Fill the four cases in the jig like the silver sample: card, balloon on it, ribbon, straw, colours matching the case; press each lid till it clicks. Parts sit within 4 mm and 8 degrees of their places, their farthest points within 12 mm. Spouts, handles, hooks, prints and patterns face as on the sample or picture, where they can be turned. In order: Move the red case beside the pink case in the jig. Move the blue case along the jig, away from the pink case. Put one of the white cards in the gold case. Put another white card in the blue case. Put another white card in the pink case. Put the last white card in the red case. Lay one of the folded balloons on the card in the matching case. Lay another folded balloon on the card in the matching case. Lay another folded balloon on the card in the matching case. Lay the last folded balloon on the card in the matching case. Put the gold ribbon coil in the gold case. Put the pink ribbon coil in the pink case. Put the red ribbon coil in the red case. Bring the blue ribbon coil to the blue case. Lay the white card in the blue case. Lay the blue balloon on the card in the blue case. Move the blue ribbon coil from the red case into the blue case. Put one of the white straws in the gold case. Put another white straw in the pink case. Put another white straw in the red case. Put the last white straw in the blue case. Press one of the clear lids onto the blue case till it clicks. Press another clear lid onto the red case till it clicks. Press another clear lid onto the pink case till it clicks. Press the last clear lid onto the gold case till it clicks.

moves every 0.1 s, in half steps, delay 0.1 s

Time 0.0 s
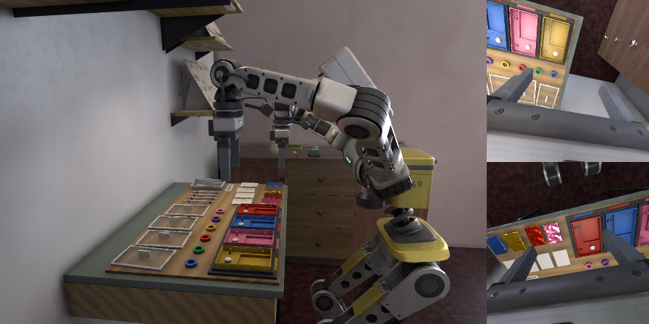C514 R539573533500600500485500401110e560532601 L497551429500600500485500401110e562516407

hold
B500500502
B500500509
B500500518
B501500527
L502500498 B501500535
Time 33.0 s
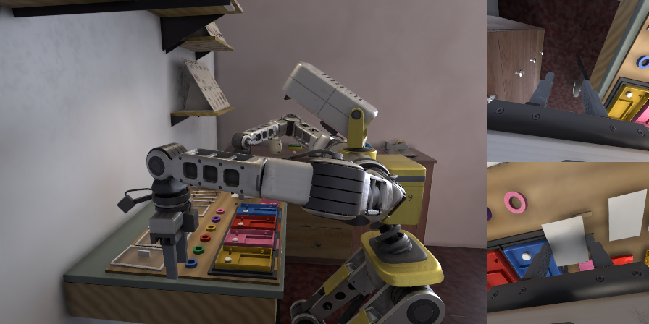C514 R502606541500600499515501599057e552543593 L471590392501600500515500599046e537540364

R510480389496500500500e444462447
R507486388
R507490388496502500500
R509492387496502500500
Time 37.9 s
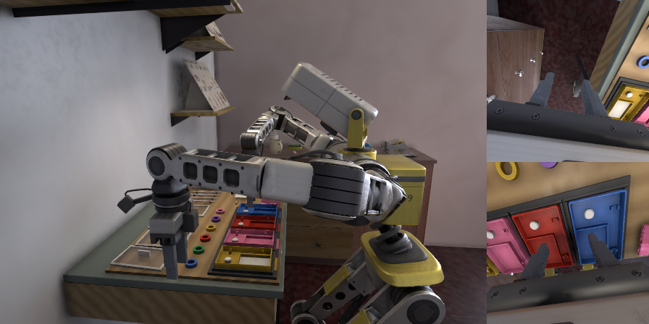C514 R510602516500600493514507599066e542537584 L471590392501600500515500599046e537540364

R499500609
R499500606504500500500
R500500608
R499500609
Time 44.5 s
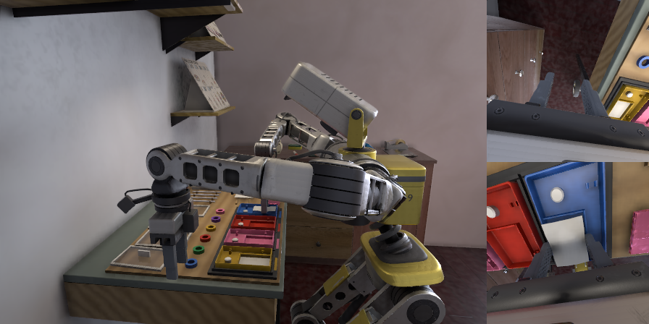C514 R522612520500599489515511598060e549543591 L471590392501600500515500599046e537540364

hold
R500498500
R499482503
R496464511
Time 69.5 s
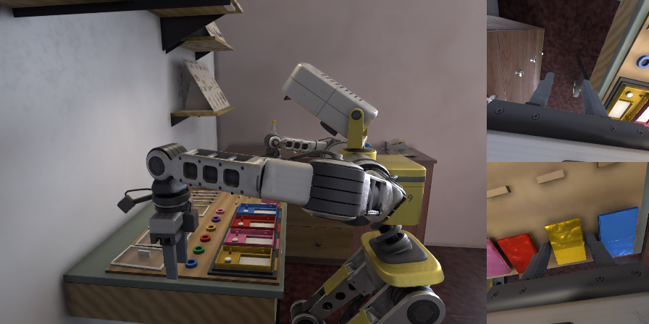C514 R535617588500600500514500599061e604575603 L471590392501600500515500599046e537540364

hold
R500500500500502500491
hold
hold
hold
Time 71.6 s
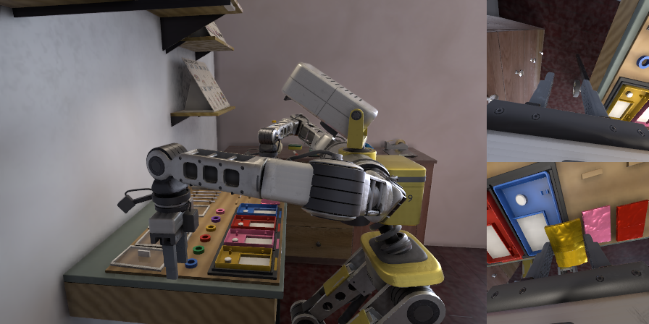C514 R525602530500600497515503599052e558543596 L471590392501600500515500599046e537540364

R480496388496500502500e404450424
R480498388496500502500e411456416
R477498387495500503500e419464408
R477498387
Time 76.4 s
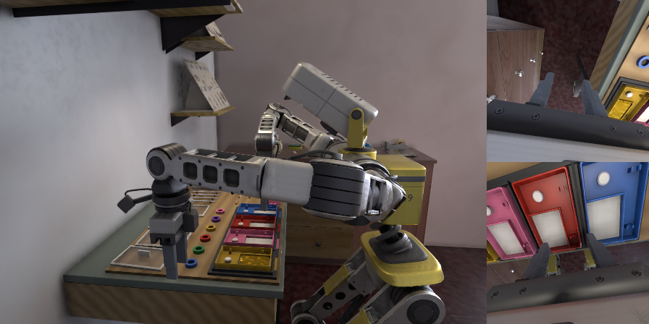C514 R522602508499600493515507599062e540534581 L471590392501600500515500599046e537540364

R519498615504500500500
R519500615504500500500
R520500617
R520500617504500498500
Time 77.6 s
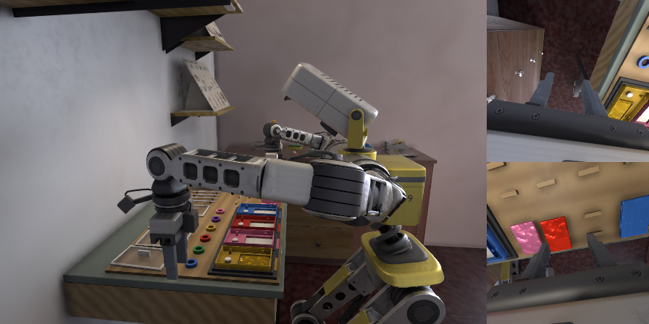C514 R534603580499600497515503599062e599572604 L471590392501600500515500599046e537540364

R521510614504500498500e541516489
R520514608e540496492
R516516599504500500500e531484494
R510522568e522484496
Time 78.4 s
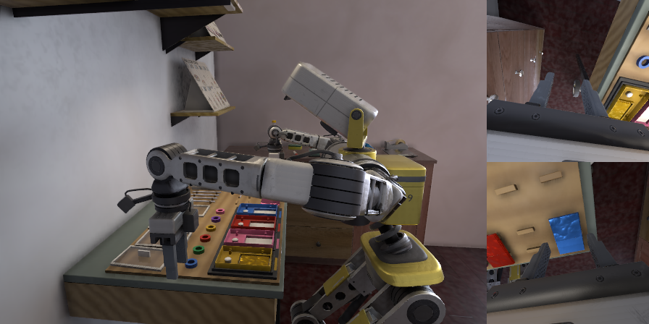C514 R539609607500600500515500599062e609571602 L471590392501600500515500599046e537540364

hold
R500512500
R498526501
R498532501
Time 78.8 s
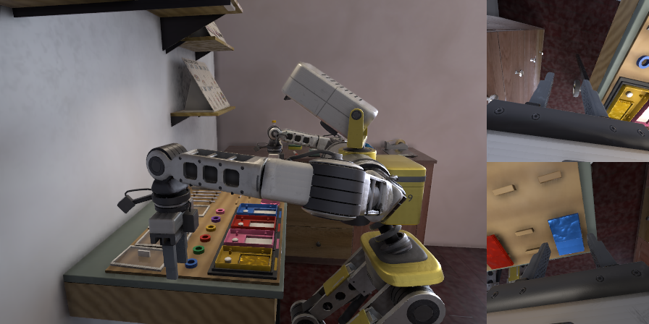C514 R539612607500600500515500599062e609571602 L471590392501600500515500599046e537540364

R500530500
R500522500
R500516500
hold
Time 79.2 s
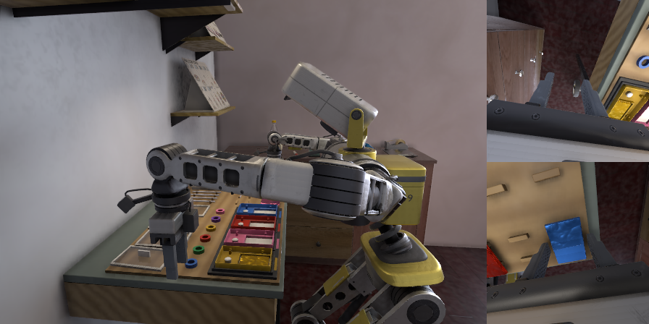C514 R539617607500600500515500599062e610571602 L471590392501600500515500599046e537540364

hold
hold
R500500500500502500490
hold
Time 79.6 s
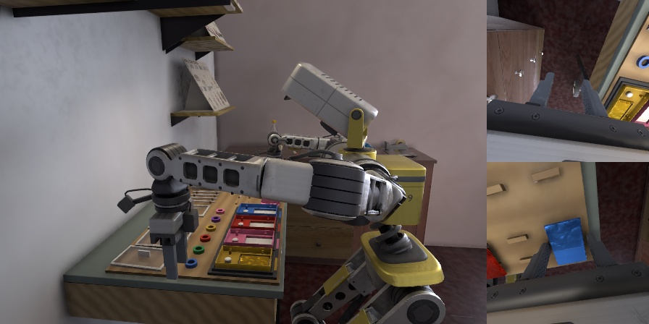C514 R539617607500600500515500599053e610571602 L471590392501600500515500599046e537540364

hold
hold
R499490498
R499470498
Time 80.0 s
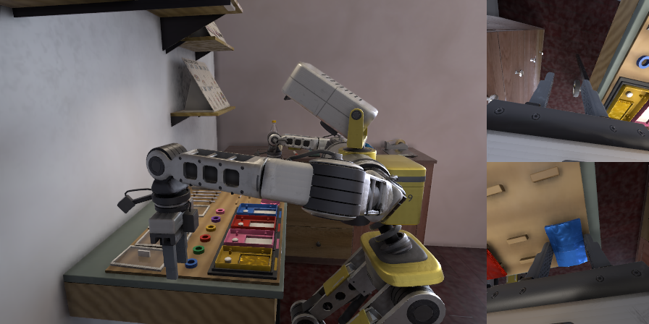C514 R539616607500600500516500599052e610571602 L471590392501600500515500599046e537540364

R494454478
R490450447498500501500
R484456419e475500508
R481466403496500500500
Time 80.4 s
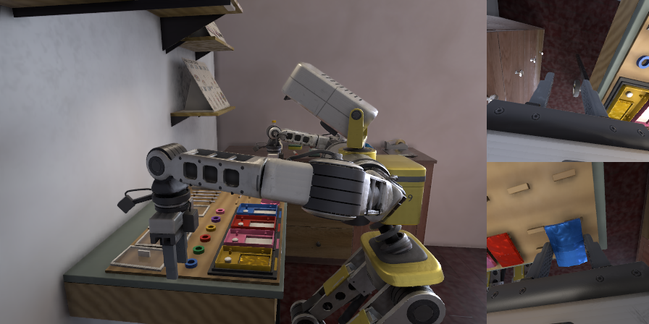C514 R537607597500600499516501599052e606570603 L471590392501600500515500599046e537540364

R479476395
R481484394496500500500
R480490392
R480494392496500500500
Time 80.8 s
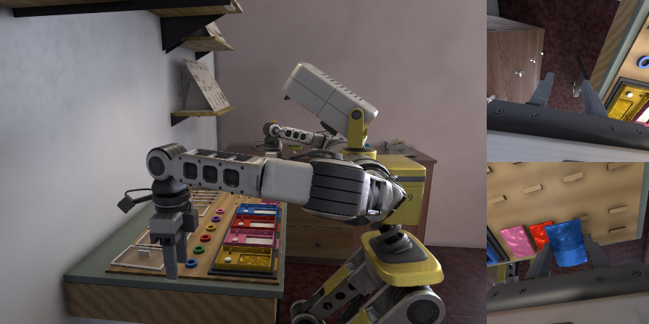C514 R532602575500600497516503599052e596566605 L471590392501600500515500599046e537540364

R478496393494500501500
R478498393
R479500390496500500500
R479502390494500501500
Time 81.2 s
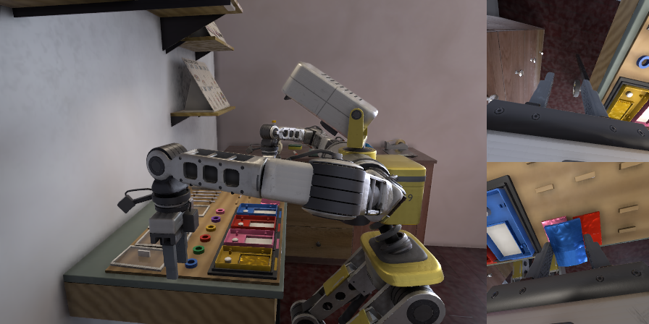C514 R528602552499600495515505599052e579559605 L471590392501600500515500599046e537540364

R478504393e402460476
R478508393496500502500e398458466
R478512398496500502500e401464458
R480520406494500501500
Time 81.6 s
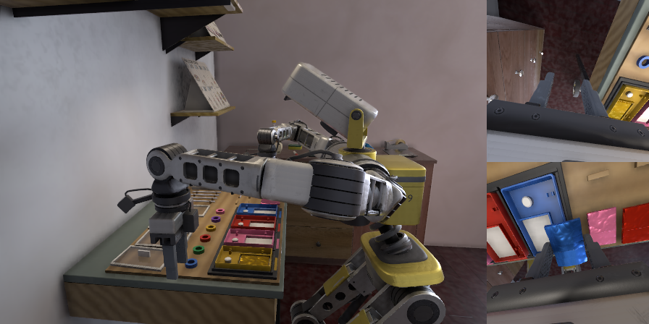C514 R524604529499600493515508599052e557551598 L471590392501600500515500599046e537540364

R485526430
R490528460
R495524485
R498512496498500501500
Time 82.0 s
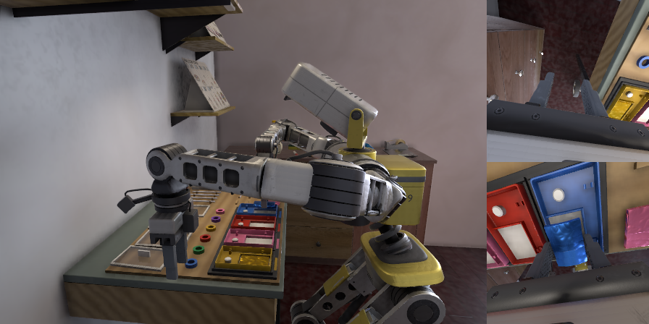C514 R522609519499600491515509598052e547551592 L471590392501600500515500599046e537540364

hold
hold
R498508501498502501500
R498514501
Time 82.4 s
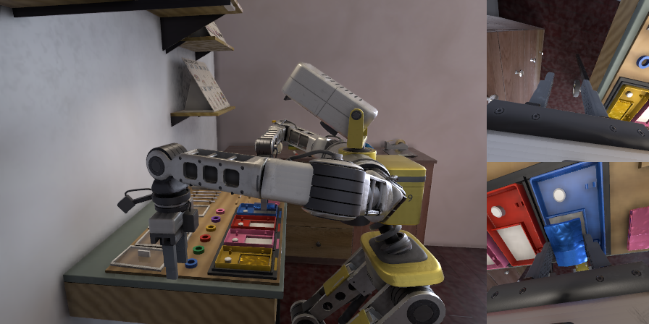C514 R522610519498599490516510598052e547551593 L471590392501600500515500599046e537540364

R501516502
R500512500500500500506
R500508500
hold
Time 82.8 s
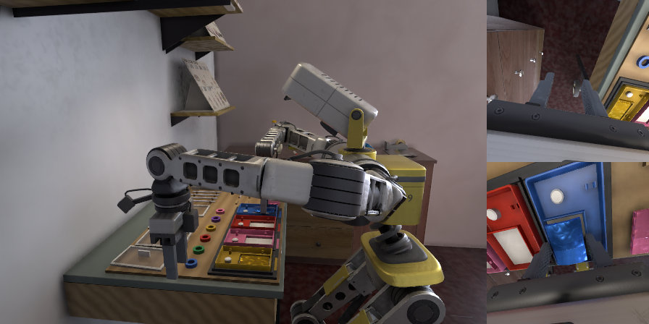C514 R522613519498599489516511598058e547553593 L471590392501600500515500599046e537540364

hold
R500498500
R500492500
R500484500500496500500
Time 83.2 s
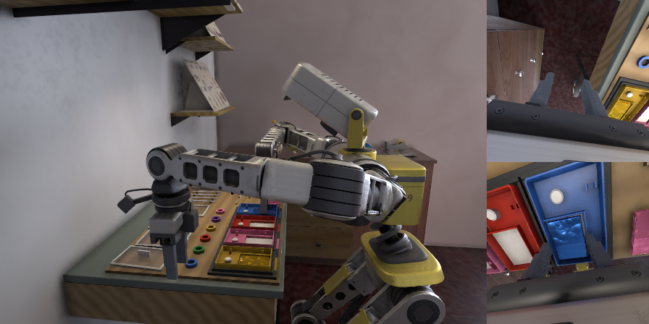C514 R522612519498599490516511598058e547552593 L471590392501600500515500599046e537540364

R502474504501476502500
R502468510504452503526
R506468526504440503500
R511472541504438503500e539496521
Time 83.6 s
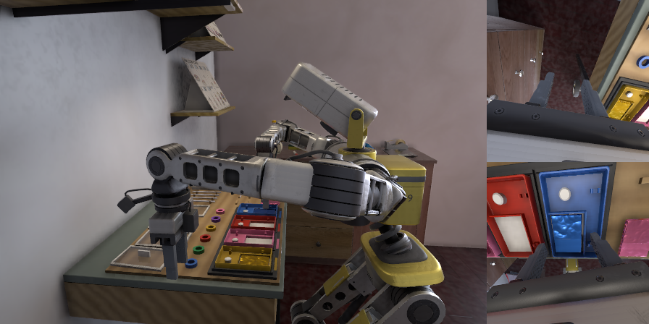C514 R522606522500600491487509599084e550551594 L471590392501600500515500599046e537540364

R514482553504438503500
R516488557504438503500
R517494559505438502500
R517498559505438502500
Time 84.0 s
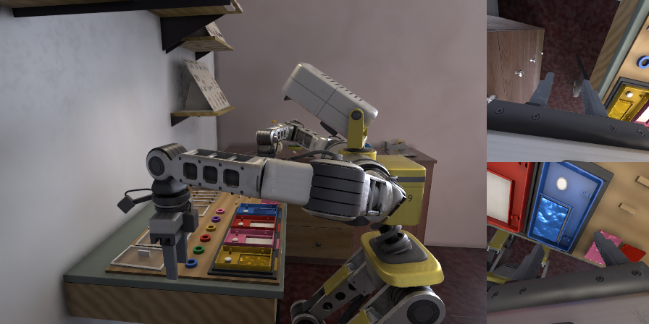C514 R525603534501600494445506583084e561553600 L471590392501600500515500599046e537540364

R515504559504438503500
R514506558504438503500
R513508551505438502500
R512512543505438502500
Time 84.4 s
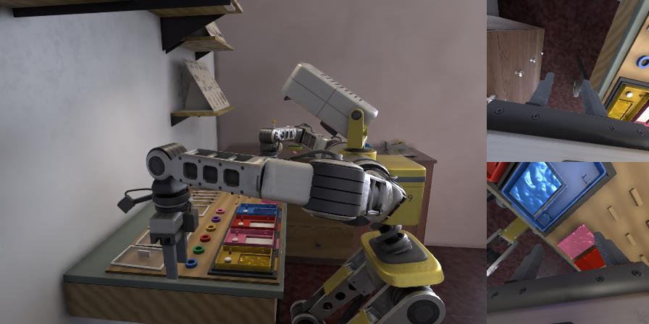C514 R529604546501600497414502551084e572558604 L471590392501600500515500599046e537540364

R509518533504438503500
R506520522504442503500
R502518510503464501500
R501514502501486502500
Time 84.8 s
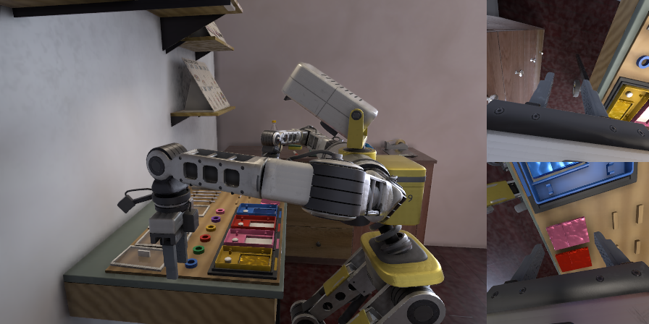C514 R530608551500600500401500516084e577560605 L471590392501600500515500599046e537540364

R500508500
hold
hold
R500514500
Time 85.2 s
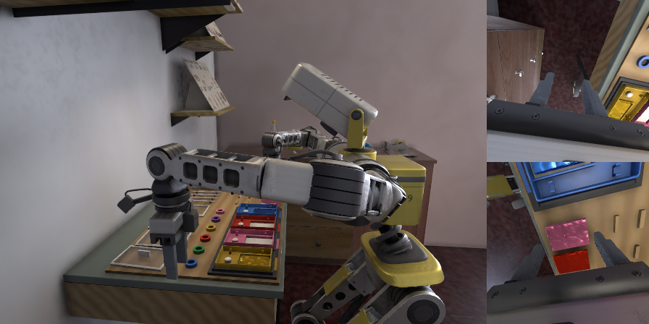C514 R530609551500600500401500514084e578561605 L471590392501600500515500599046e537540364

R500528500501500497500
R501534502
R500530500
R500524500
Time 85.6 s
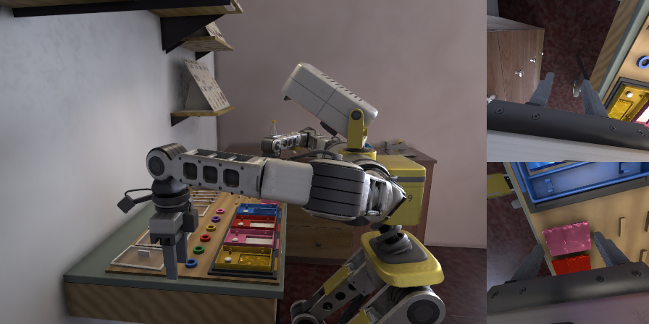C514 R530615551501600500401501514084e577562605 L471590392501600500515500599046e537540364

R500516500
hold
R500502500
hold
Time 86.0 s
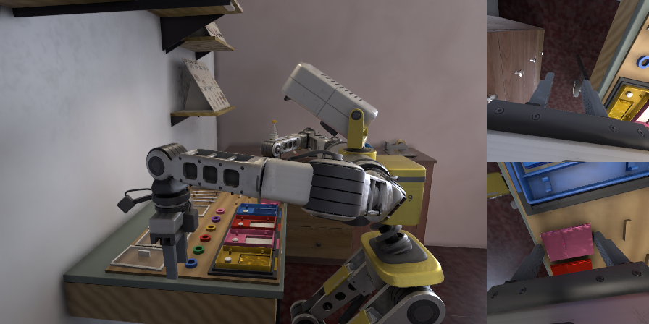C514 R530617551501600500401501514084e578562605 L471590392501600500515500599046e537540364

R500500500500500500490
hold
hold
hold
R500490500
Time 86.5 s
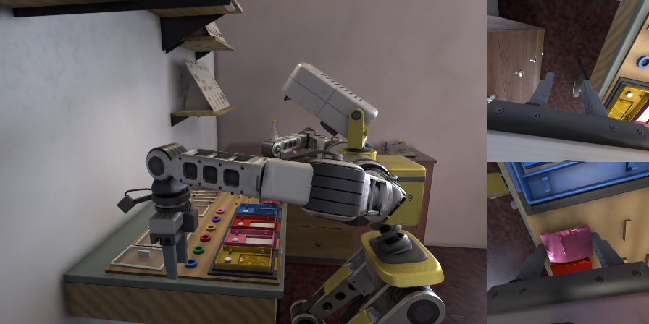C514 R530617551501600500401501514074e578562605 L471590392501600500515500599046e537540364

R499472498
R495456480e478478495
R489450450
R485454421501500497500
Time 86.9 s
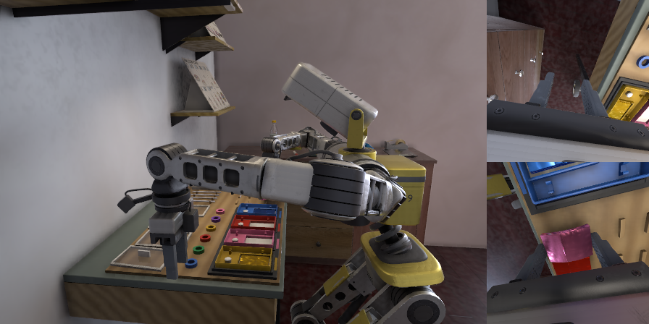C514 R529610548500600500401500514074e572558604 L471590392501600500515500599046e537540364

R483466404
R481476398498502496500
R482484396
R481490394499500498500e398462424
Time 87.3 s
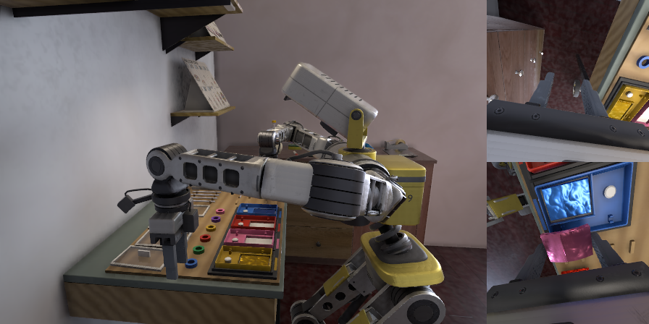C514 R526603528503600500401503515074e548550593 L471590392501600500515500599046e537540364

R481494394
R479494395499500498500
R479496395498500496500
R481500394498500496500
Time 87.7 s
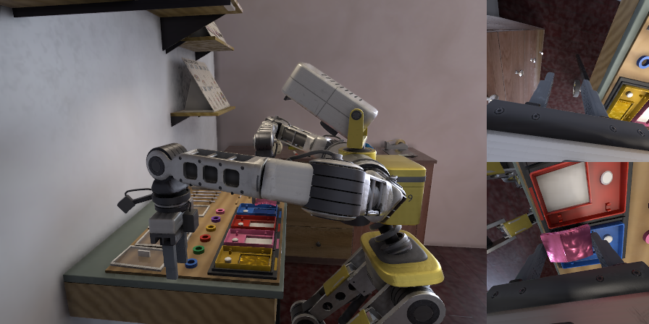C514 R521602505504600500401504515074e529545574 L471590392501600500515500599046e537540364

R481504394
R479506395497500499500
R479508395e463496403
R482514400499500498500
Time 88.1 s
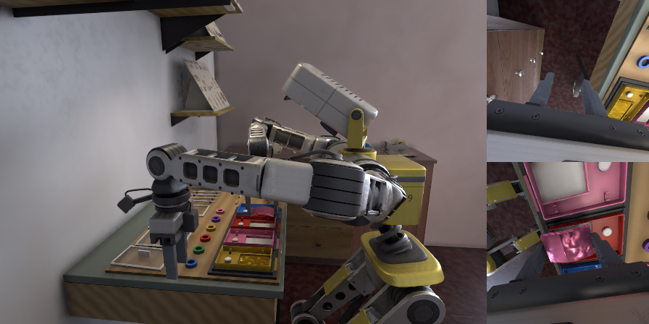C514 R517603483506600500401506515074e519544552 L471590392501600500515500599046e537540364

R484518410499500498500
R486524433
R492528464
R497526488
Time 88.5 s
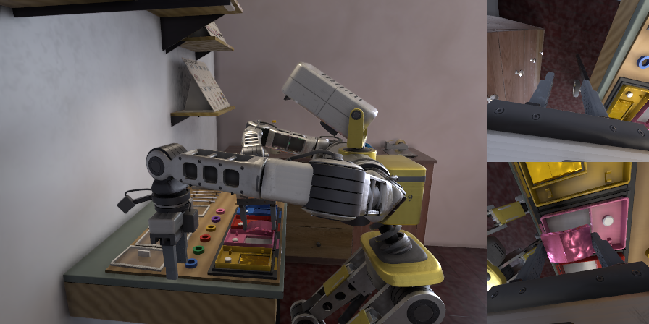C514 R514607466508600500401508515074e515547537 L471590392501600500515500599046e537540364

hold
hold
hold
R499506498
